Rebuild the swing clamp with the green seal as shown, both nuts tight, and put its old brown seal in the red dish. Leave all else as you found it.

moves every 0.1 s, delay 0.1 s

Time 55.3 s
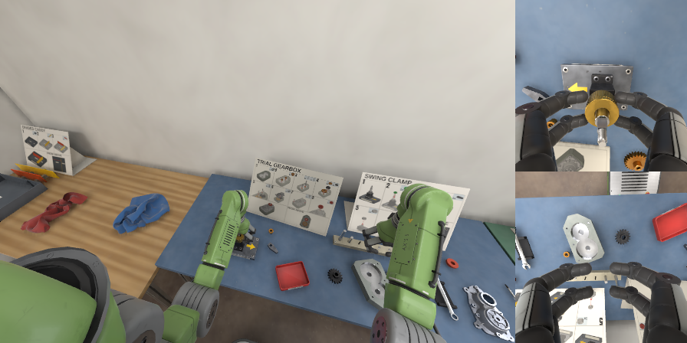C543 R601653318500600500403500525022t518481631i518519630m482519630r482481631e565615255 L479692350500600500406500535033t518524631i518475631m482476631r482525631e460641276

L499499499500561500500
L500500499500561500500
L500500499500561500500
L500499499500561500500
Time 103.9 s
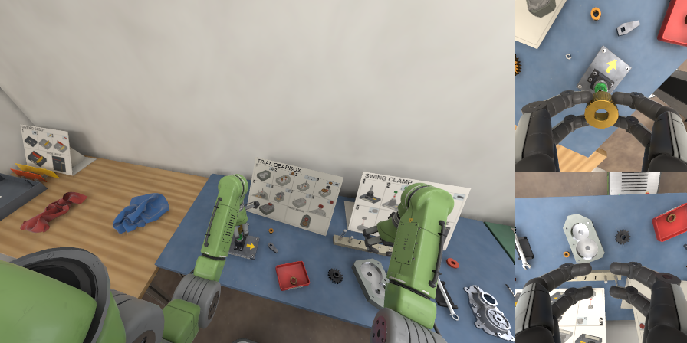C543 R601653318500600500403500525022t518481631i518519630m482519630r482481631e565615255 L479672349500600500533500406023t518520630i518481631m482480631r482520631e461637279

L500499499
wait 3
L499501499e500499500
L500503500e500501500
L500507500e500503499
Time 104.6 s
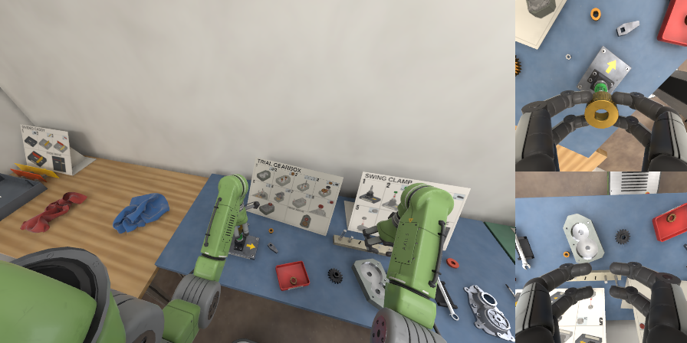C543 R601653318500600500403500525022t518481631i518519630m482519630r482481631e565615255 L479673349500600500533500406023t518520630i518481631m482480631r482520631e461637279

L500510499
L499513499
L499515499
L499517499
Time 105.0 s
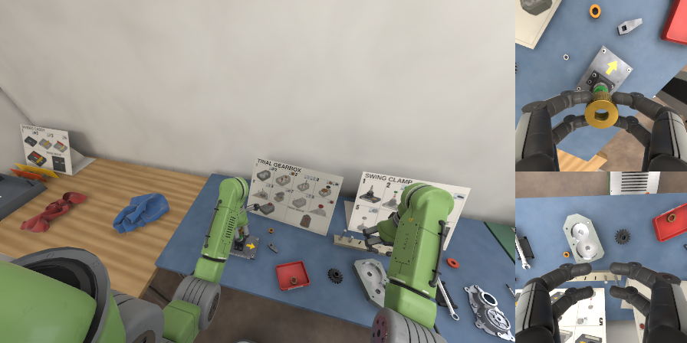C543 R601653318500600500403500525022t518481631i518519630m482519630r482481631e565614255 L479677349500600500533500406023t518520630i518481631m482480631r482520631e461638279

L499517499
L500516499
L500516499
L500514499
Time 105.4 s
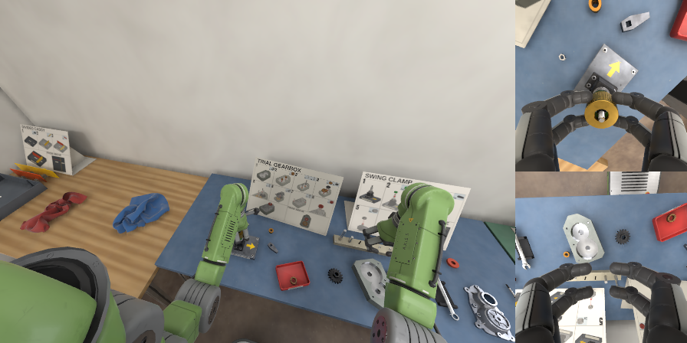C543 R601652318500600500403500525022t518481631i518519630m482519630r482481631e565615255 L479684349500600500533500406023t518520630i518481631m482480631r482520631e460642278

L499511499
L500509498
L500505499
L500501499501500500500
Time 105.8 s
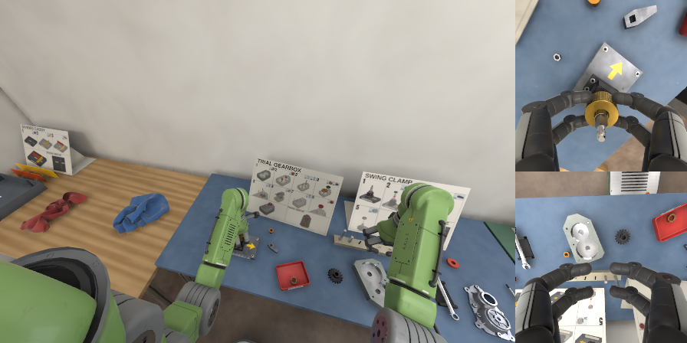C543 R601652318500600500403500525022t518481631i518519630m482519630r482481631e565615255 L479689349500600500533500406024t518521630i518481631m482480631r482520631e460643277

hold
hold
hold
L500499499500514500500
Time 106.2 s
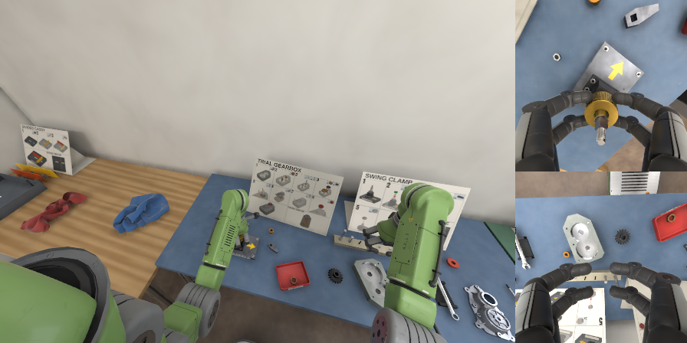C543 R601652318500600500403500525022t518481631i518519630m482519630r482481631e565615255 L479690349500600500533501406024t518521630i518481631m482480631r482520631e460644276

L500499499500529500500
L500500499500544500500
L500500499500554500500
L500500499500559500500
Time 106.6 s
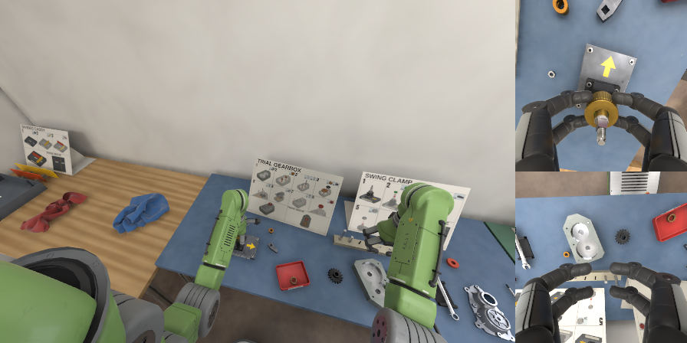C543 R601652318500600500403500525022t518481631i518519630m482519630r482481631e565615255 L479690349500600500488500401024t518521630i518481631m482480631r482521631e460643276

L500500499500559500500
L500500499500559500500
L500500499500560500500
L500500499500560500500
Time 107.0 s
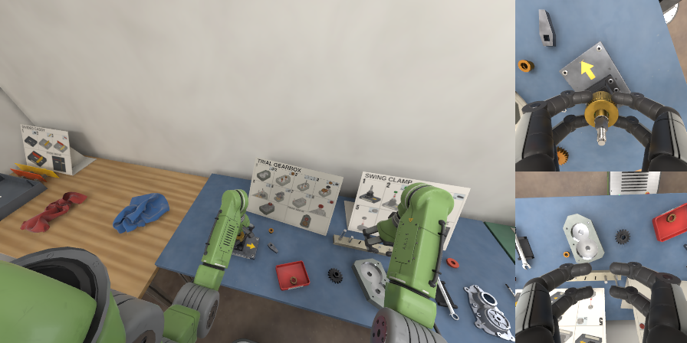C543 R601652319500600500403500525022t518481631i518519630m482519630r482481631e565615255 L479690349500600501418500443024t518521630i518481631m482480631r482521631e460642276

L500500499500559500500
L500500499500559500500
L500500499500560500500
L500500499500560501500
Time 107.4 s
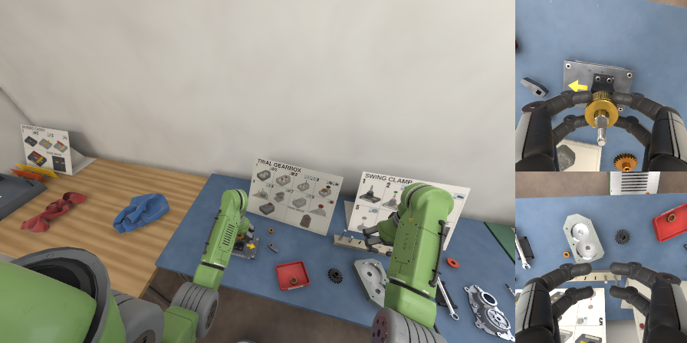C543 R601652319500600500403500525022t518481631i518519630m482519630r482481631e565615255 L479690349501600500403500523024t518521630i518481631m482480631r482521631e460640275

L500500499500560501500
L500500500500560500500
L500500500500560500500
L501500500500559500500
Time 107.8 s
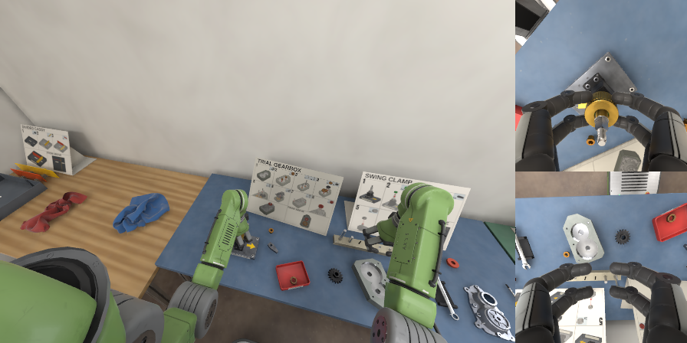C543 R601652319500600500403500525022t518481631i518519630m482519630r482481631e565615255 L479690349500600500453500588024t518521630i518481631m482480631r482521631e460637275

L501500500500559500500
L501500500500559500500
L501500499501560500500
L501499499501560500500
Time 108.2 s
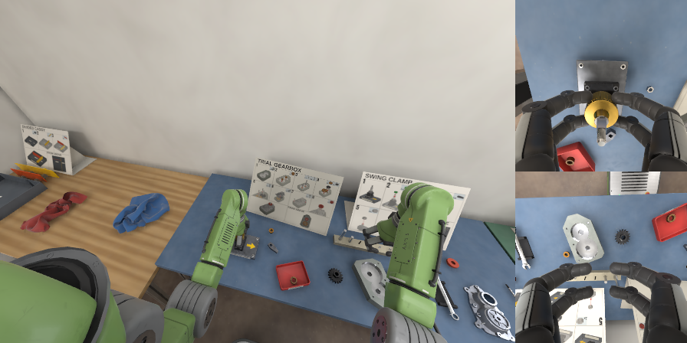C543 R601652319500600500403500525022t518481631i518519630m482519630r482481631e565615255 L479690349500600500534500594024t518521630i518481631m482480631r482520631e460635275

L501500499500560500500
L501500499500559500500
L501500499501559500500
L501500499501559500500
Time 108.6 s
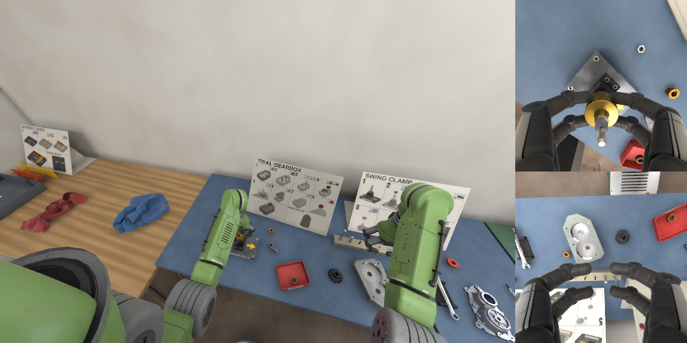C543 R601652319500600500403500525022t518481631i518519630m482519630r482481631e565615255 L479690349500600500593500537024t518521630i518481631m482480631r482520631e460632275

L501500499500560500500
L501500499500560500500
L501500499500557500500t500495497i500510495m500510495r500489495
L501500499500543500500t500498500i500504499m500504499r500496499
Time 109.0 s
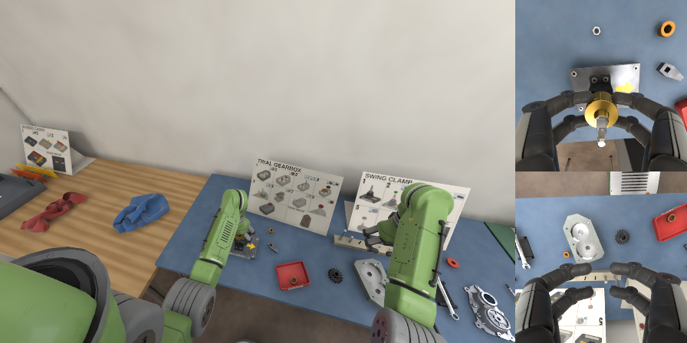C543 R601652318500600500403500525022t518481631i518519630m482519630r482481631e565615255 L479690350500600500589500455024t518521630i518481631m482480631r482520631e460630275

L501500499500527500500t500501500i500499500m500499500r500501500
L501500499500513500500t500502500
Lt500503500i500498500m500498500r500503500
Lt500503500i500497500m500497500r500503500
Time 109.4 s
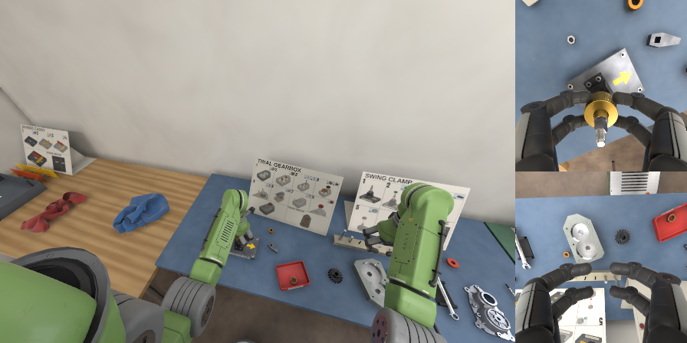C543 R601652319500600500403500525022t518481631i518519630m482519630r482481631e565615255 L479690350500600500568500427026t518522630i518480631m482479631r482521631e460628275

Li500496500m500496500r500503500
Li500497500
L499499499t500501500i500499500
Li500499500
L498500499
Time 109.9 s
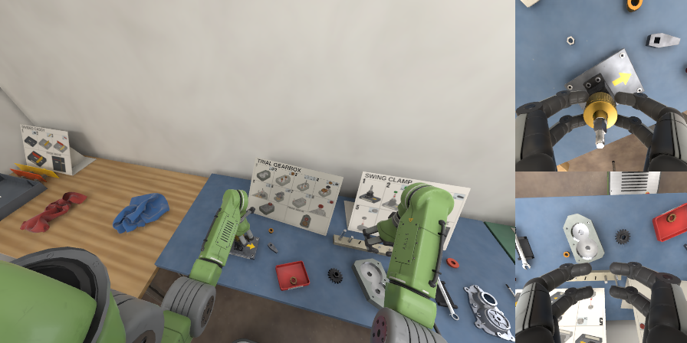C543 R601653318500600500403500525022t518481631i518519630m482519630r482481631e565615255 L479690349500600500568500427032t518525630i518476631m482475631r482524631e459628275

Lm500501500
hold
hold
L499499499500485500500
L499499499500469500500
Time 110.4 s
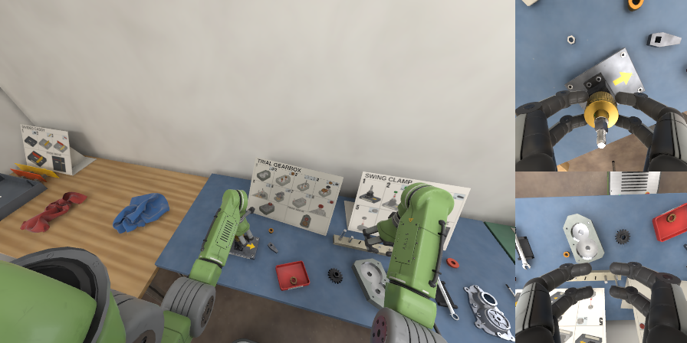C543 R601653318500600500403500525022t518481631i518519630m482519630r482481631e565614255 L479691349500600500569500427033t518525630i518476631m482476631r482525631e459628275

L500499499500453500500
L500499499500444500500
L500499499501439500500
L499500499501438500500
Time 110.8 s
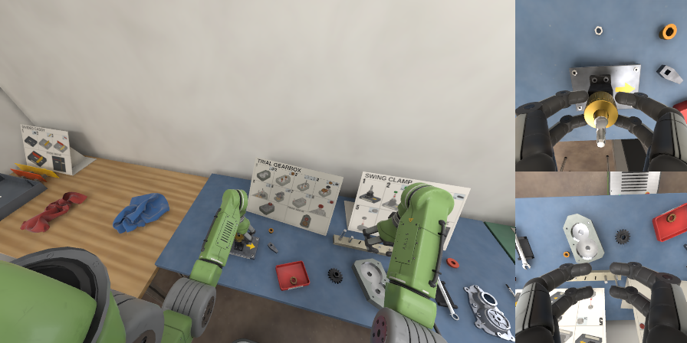C543 R601652318500600500403500525022t518481631i518519630m482519630r482481631e565614255 L479690350500600500598500478034t518525630i518476631m482476631r482525631e459630275

L499500499500437500500
L499499499500438500500
L500499499500438500500
L500499499500438500500
